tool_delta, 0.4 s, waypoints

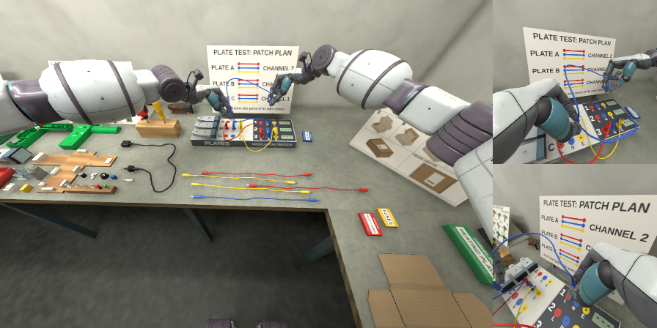R 117 400 703, -52 83 -23, -32 6 95, 0, tips 22 43 153, 25 69 155, 9 56 78. L -74 397 597, 61 79 -8, -9 -3 -100, 0, tips 21 -45 153, 25 -71 155, 9 -56 79. Base. Camera 1351, 0 78 63, 100 0 0

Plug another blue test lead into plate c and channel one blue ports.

R496506509499499500501t503517494i503484494m500500500 L492493510501500500501t503485495i502515495m500501501 B500500500
